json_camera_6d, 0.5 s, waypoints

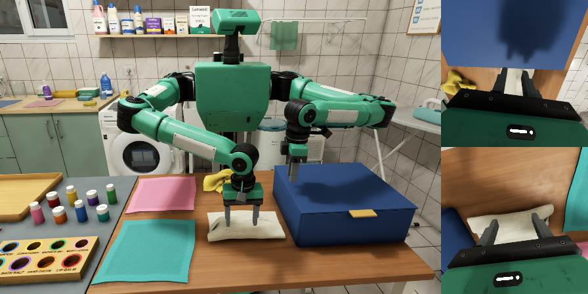R 63 222 778, 0 92 39, -100 3 -5, 70. L 230 91 832, 0 92 40, -8 40 -91, 30. Base. Camera 1391, 0 -92 -39
{"right": {"position": [0.063, 0.222, 0.778], "rotation": [0.060, 0.394, -0.917, -0.998, 0.026, -0.054], "gripper": 0.070}, "left": {"position": [0.230, 0.091, 0.832], "rotation": [0.997, 0.034, -0.071, -0.079, 0.402, -0.912], "gripper": 0.030}, "base": [0.000, 0.000, 0.000]}

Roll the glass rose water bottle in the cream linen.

{"right": {"position": [0.061, 0.221, 0.808], "rotation": [0.061, 0.394, -0.917, -0.998, 0.026, -0.055], "gripper": 0.070}, "left": {"position": [0.230, 0.091, 0.832], "rotation": [0.997, 0.034, -0.071, -0.079, 0.401, -0.912], "gripper": 0.030}, "base": [0.000, 0.000, 0.000]}
